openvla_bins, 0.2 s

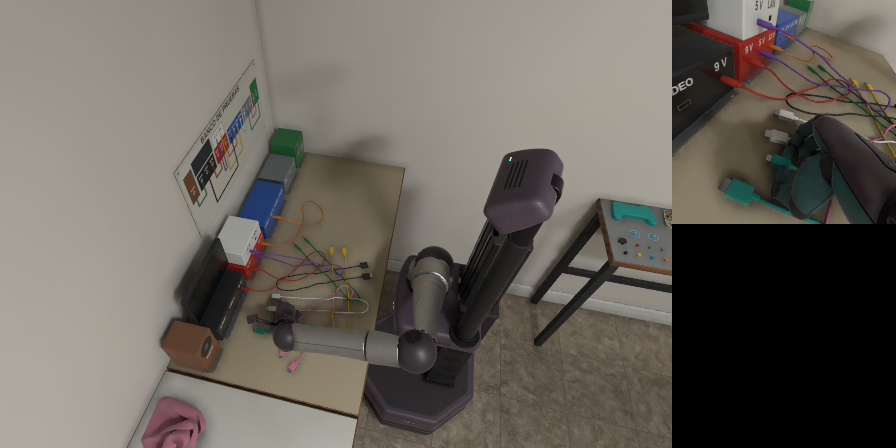R -199 316 1319, -36 51 78, 20 -77 60, 1, tips 18 34 105, 18 58 108, 7 43 66, -10 40 59, -21 40 53. Base. Camera 1220, 0 -63 -78

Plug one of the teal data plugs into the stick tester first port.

128 128 128 128 128 128 0 128 128 128 128 128 128 128 128 127 128 129 127 127 128 127 128 128 128
